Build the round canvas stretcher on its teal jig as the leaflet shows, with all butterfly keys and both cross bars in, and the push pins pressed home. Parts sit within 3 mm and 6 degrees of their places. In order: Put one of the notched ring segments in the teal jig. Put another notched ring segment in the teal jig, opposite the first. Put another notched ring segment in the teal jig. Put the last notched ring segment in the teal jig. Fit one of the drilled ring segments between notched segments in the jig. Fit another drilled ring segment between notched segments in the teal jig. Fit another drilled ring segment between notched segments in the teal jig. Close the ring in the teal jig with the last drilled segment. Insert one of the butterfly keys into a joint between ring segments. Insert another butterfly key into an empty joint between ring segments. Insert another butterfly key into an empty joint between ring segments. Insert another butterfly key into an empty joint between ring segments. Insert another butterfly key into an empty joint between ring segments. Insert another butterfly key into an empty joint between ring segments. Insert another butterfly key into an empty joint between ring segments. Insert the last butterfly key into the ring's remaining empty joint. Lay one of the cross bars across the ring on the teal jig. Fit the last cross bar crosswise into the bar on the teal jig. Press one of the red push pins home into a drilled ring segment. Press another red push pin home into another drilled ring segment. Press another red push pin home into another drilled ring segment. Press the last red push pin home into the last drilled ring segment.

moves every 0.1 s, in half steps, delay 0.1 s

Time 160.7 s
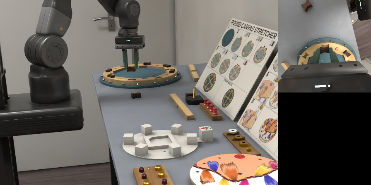C517 R487612703500600500402500521031e440479680

R499528502
R500516500
R501508498
hold
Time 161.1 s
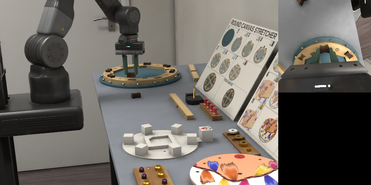C517 R487618704500600500402500521031e443480683

hold
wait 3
R499500496
hold
hold
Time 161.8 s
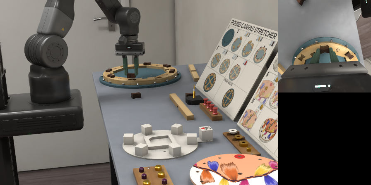C517 R488618704500600500402500521031e444480684

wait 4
R501504498
R501508498
R501510498
R500510500
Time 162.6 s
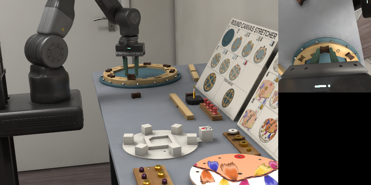C517 R488619703500600500402500521031e445481685

R500510500
R499508498
R499508498
R499508498
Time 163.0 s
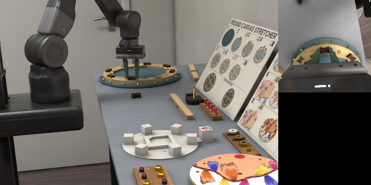C517 R488621703500600500402500521031e446482686

hold
hold
R500500500500500500510
R500500500500500500508
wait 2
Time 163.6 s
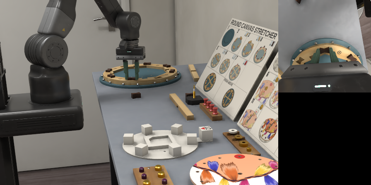C517 R488622703500600500402500521031e447482687

hold
hold
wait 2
R499482498
R499466498
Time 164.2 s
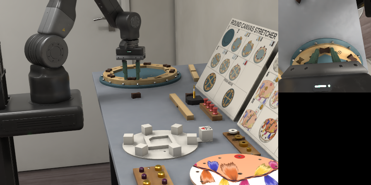C517 R488622703500600500402500521039e447482687

R499454489500496500500
R500452477500492500503
R505468449500484500500
R508488423500474500500
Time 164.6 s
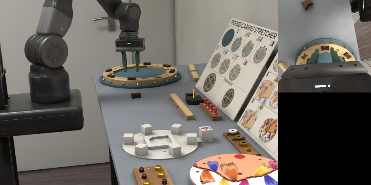C517 R488613700500600500401500517039e441478679

R509498405500468500500
R510500395498464499503
R510500390498462499500
R510502397500464500500
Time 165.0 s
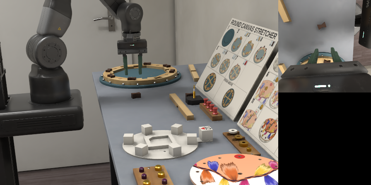C517 R490612678500600500400500491042e440477670

R506510416498472499500
R505522441499480498500
R503534470
R501540490498496499500
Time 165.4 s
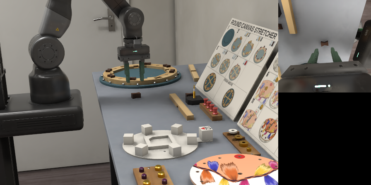C517 R492617662500600501404500473042e446478665

R501534498
R500520500
R498508499
hold
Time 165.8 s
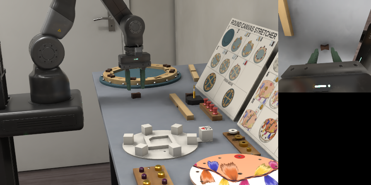C517 R492622662500600500404500472042e452480666

hold
hold
R498506499
R499514498500498500500
R499520498
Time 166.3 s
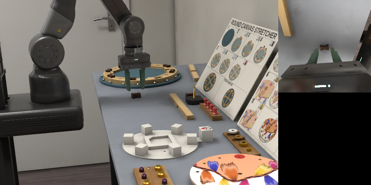C517 R492623662500600500404500471042e454481667

R498520499
R498516499
R498508499
hold
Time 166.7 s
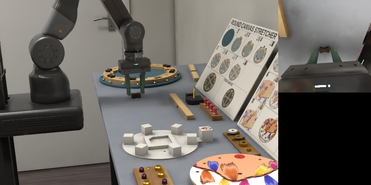C517 R492627661500600500404500471042e458482668

R498500499
R498500499500500500460
R498500499500500500460
R500500500500500500460
R500498500500500500466
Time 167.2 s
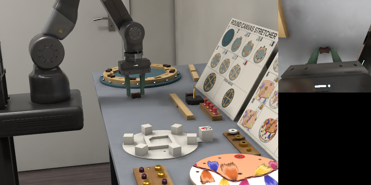C517 R492627661500600500404500471031e458483668

hold
R498500499
hold
hold
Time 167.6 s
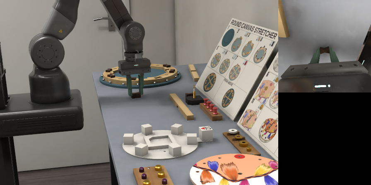C517 R492627661500600500404500471031e458483668

hold
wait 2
R498480499
R500458500
R499432504
